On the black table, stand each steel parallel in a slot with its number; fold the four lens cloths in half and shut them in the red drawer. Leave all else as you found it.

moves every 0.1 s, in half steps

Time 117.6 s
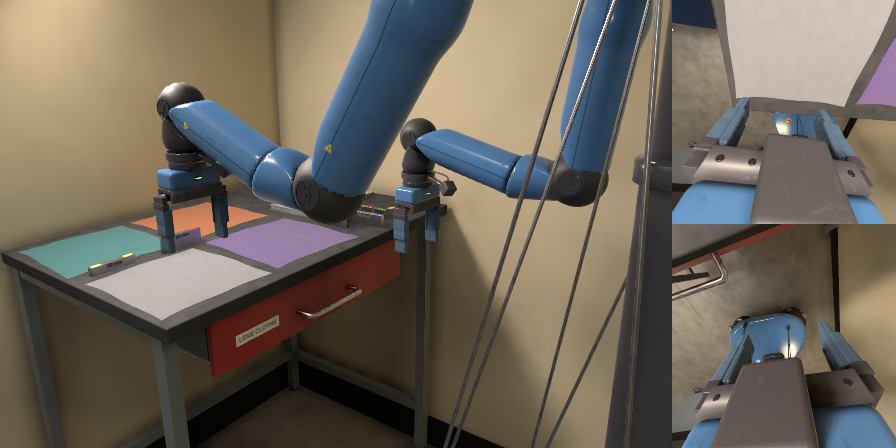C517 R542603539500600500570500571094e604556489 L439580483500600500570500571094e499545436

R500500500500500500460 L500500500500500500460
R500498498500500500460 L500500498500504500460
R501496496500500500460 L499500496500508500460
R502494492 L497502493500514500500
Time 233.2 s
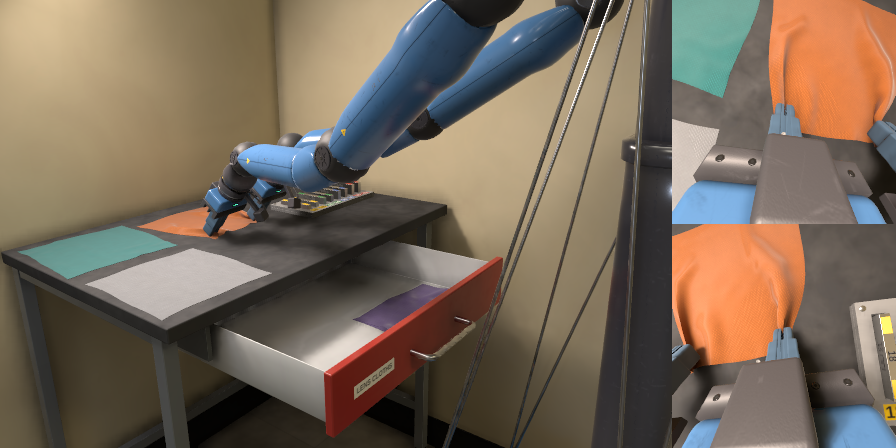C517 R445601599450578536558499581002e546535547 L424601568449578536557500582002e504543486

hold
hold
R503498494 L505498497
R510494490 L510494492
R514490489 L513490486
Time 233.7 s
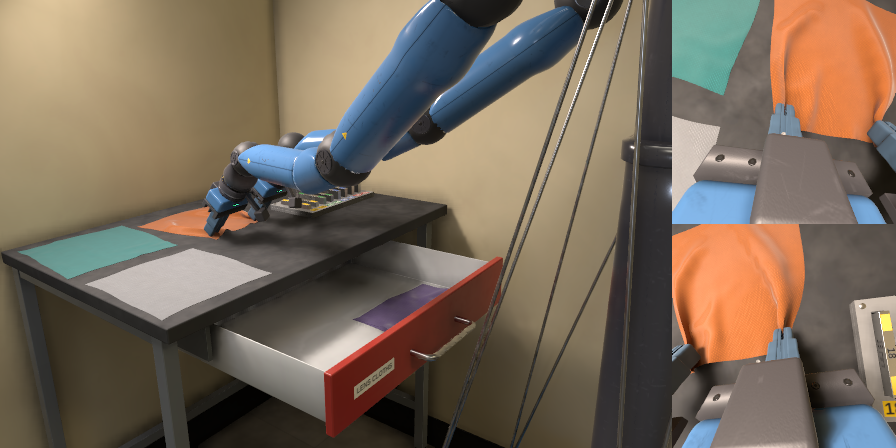C517 R446601598450579536558499582002e548538546 L425601567450579535557500582002e505545485

R519488485498500500500 L518488483
R526492481498500498500 L524492480498502498500
R533498476498502498500 L531498476
R540500471498502498500 L536500470496502497500
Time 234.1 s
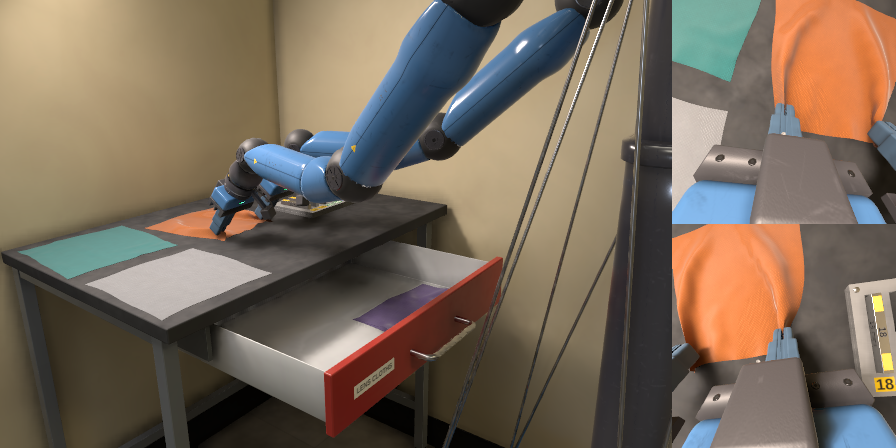C517 R452599593451580535558500581002e555546543 L430599563451580535558500581002e510551480

R545500468497502495500 L541500467497502495500
R545500466497502495500 L543500468497502495500
R545500466497502495500 L543502466
R545502466 L544500464496500497500
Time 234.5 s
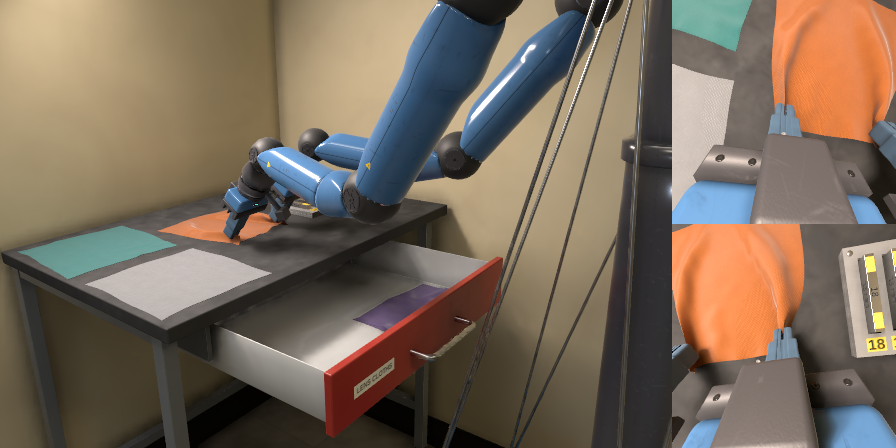C517 R462599586454582534559500580002e564555538 L440599556454582534559500581002e516558473

R545502466497502495500 L544500464497502495500
R547500467497502495500 L541500465497502495500
R545500466497502495500 L541502465497502495500
R546502464497502495500 L543502466497502495500
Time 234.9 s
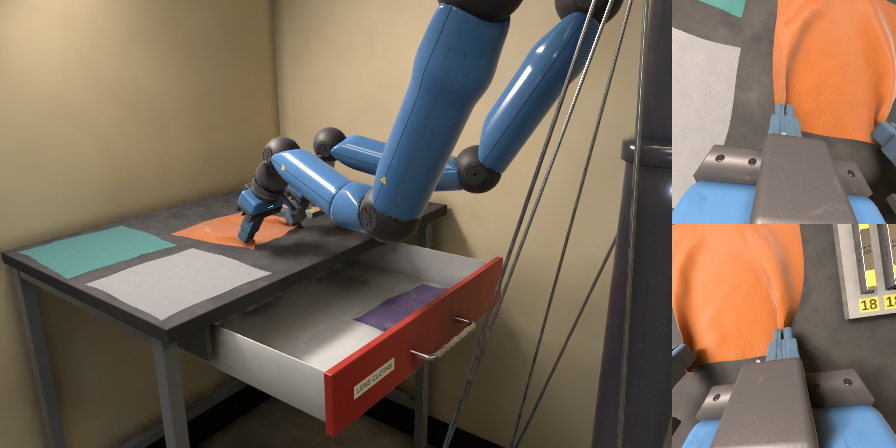C517 R472599578457584533560500580002e573561533 L449599547457584533560500580002e523564466

R546500464497502495500 L543502466497502495500
R547500467497502495500 L543500466496502497500
R545502466497502495500 L543500466496502497500
R546502464497502495500 L543500466497500495500
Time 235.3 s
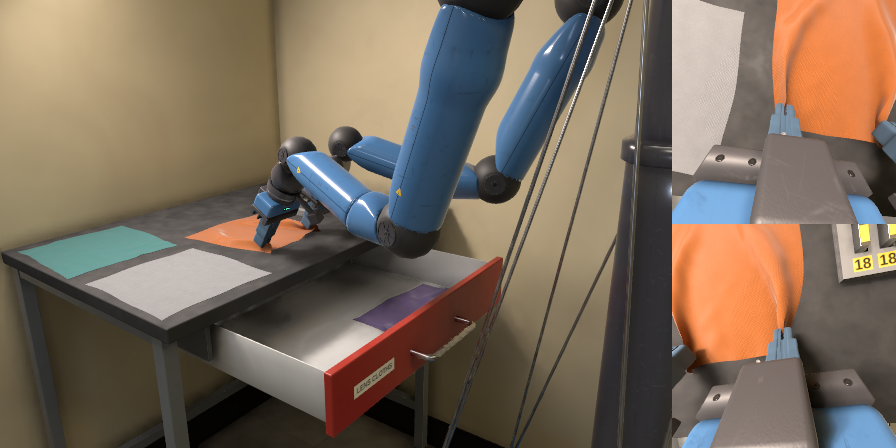C517 R483600570460586531562500579002e581566529 L459600540460586532562500579002e529567458

R545500466496502497500 L541500465497500495500
R541500469496502497500 L539502469497502495500
R536502472 L534502474497502495500
R529502479499500496500 L527502479
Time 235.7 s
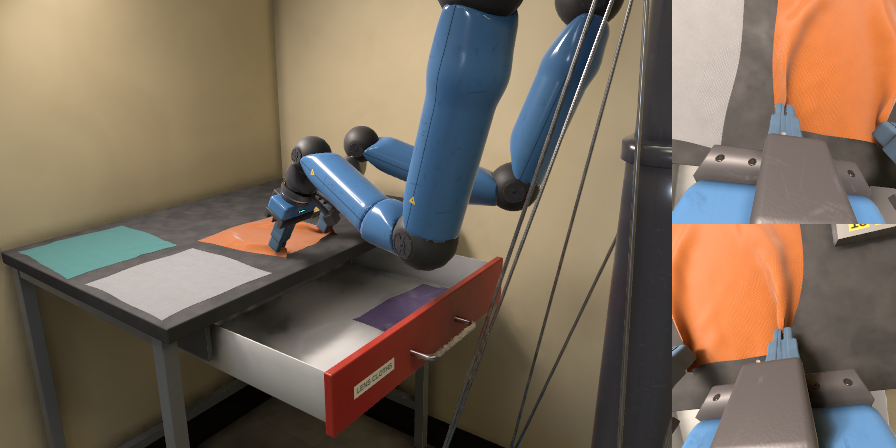C517 R492600563462587530562500578002e589569526 L468600533463588530562500578002e534570452

R521504486 L522504484498500498500
R514506489498502498500 L517506487
R514508489 L512506490498500498500
R512508490498500498500 L510508490
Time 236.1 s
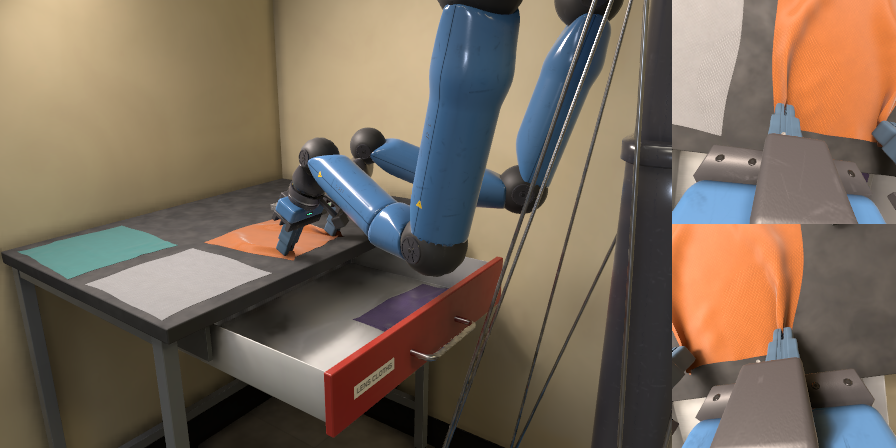C517 R496601560464588530563500578002e592570524 L472601530464589529562499578002e537571449

R510506492 L510508492498500500500
R507504495 L507504495
hold
hold
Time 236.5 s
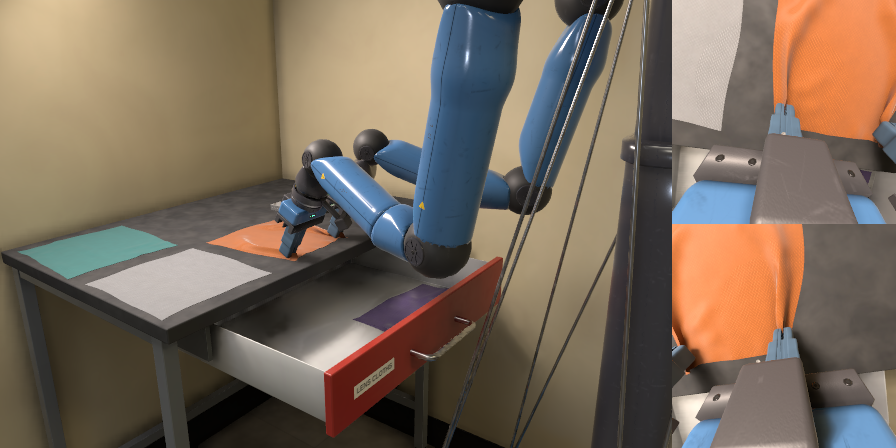C517 R497601559464589529563500578002e593570524 L473602529464589529562500578002e537571448

hold
R502504500498500500506 L498502498498500498506
R504504503498500500509 L497504495498500498509
R505504505 L497504493
R505502505500500498509 L495502493500500500513
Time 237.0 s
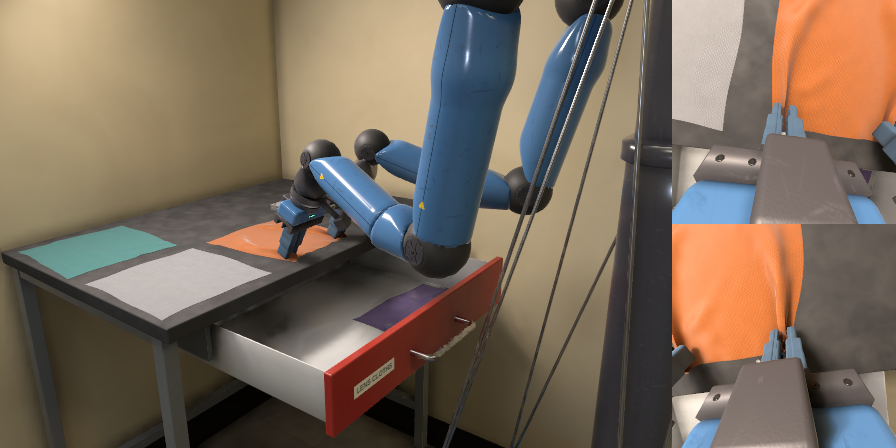C517 R498602560464589529563500578011e594570524 L473602528465589529562500578011e537571448

R505502505 L495502495
R503502507500500500506 L495502495500500500506
R505502507 L495502495
R505502505500500500505 L495502495498500500506
